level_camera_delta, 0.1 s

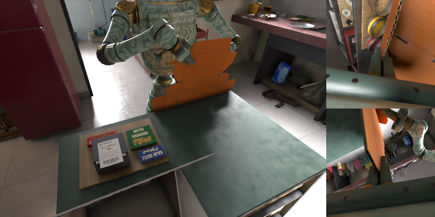R 116 321 749, 59 69 42, -36 -24 90, 3. L 222 610 911, -13 64 -75, 28 -71 -65, 3. Base. Camera 1412, -1 61 79, 100 2 0

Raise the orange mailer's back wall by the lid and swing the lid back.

R509507480495499498497 L499492504503501502497 B500500500
